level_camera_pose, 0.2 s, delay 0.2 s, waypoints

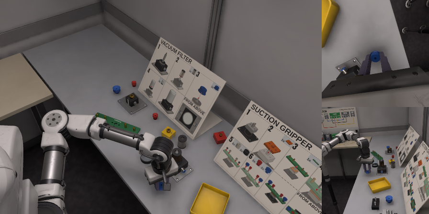R 13 973 544, 1 100 -1, -91 0 -42, 26. Camera 1010, 1 71 70, 100 -1 0
R503743386501600499409500458026

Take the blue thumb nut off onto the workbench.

R503748386501600499409500460044
